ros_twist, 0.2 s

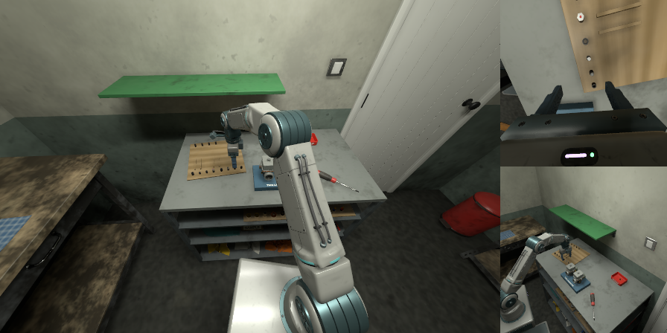R 590 318 96, -1 0 -100, 98 19 -1, 76. Camera 4 161 672, 69 9 -72, 13 -99 0

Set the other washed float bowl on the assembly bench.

twist: {linear: {x: -0.034, y: -0.242, z: 0.141}, angular: {x: 0.00, y: 0.00, z: 0.00}}
gripper: {position: 0.080}
